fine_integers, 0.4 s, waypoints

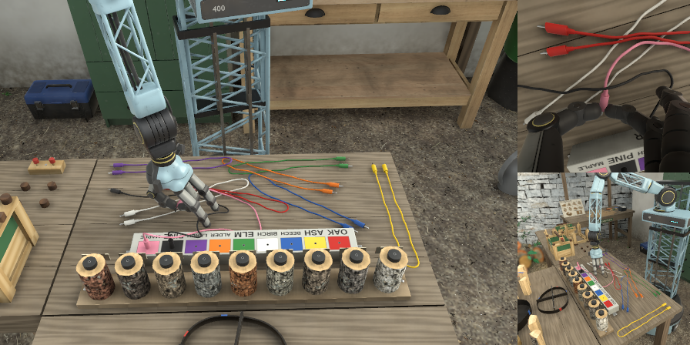R 549 -283 832, 4 6 -100, 55 83 7, 4, tips 0 -16 158, 30 97 175, 0 11 160, -30 95 176. Camera 1418 -291 1751, -70 19 -69, 28 96 -1
54887,-28254,83240,8979,29908,1015,359,0,-1568,15768,3035,9655,17536,0,1121,16011,-3034,9543,17585

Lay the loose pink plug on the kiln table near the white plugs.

52563,-38633,85334,8996,29901,1032,0,0,420,14416,3034,9471,17655,0,-2067,13606,-3034,9485,17612
